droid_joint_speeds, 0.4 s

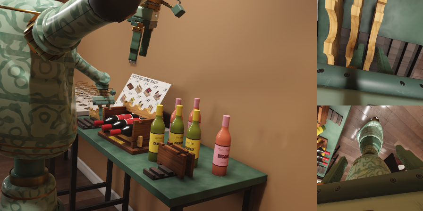R joints 138 71 -98 130 -94 127 -132, 277 -269 451, -9 12 -99, -48 -88 -7, 110. L joints 42 74 -67 58 133 -72 -85, 364 594 45, 8 -26 -96, -97 -26 0, 29. Torso joints 378. Base. Camera 32 -1117 495, 34 92 -20, 94 -33 9

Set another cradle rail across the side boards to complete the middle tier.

[0.00, 0.00, 0.00, 0.00, 0.00, 0.00, 0.00, 0.00, 0.00, -0.02, 0.00, -0.03, 0.00, 0.00, -0.02, 0.74, 0.000, 0.000, 0.000, 0.000]
